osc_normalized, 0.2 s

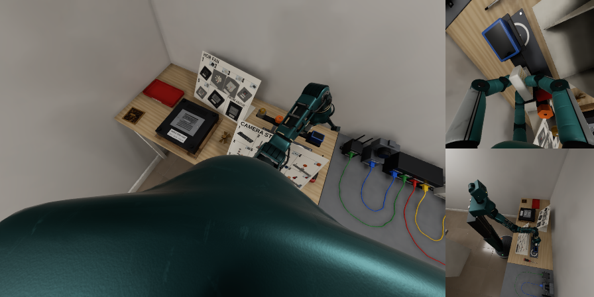R 542 -319 1085, 10 -6 -99, -16 98 -8, 22, tips 0 -20 153, 16 9 149, -17 10 152. Base. Camera 88 10 1691, 40 7 -91, 17 -99 0

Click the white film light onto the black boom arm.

[-0.002, 0.005, -0.022, 0.000, 0.000, 0.000, 0.90, 0.000, 0.000, 0.000, 0.000, 0.000, 0.000, 0.000, 0.000, 0.000, 0.000, 0.000, 0.000]
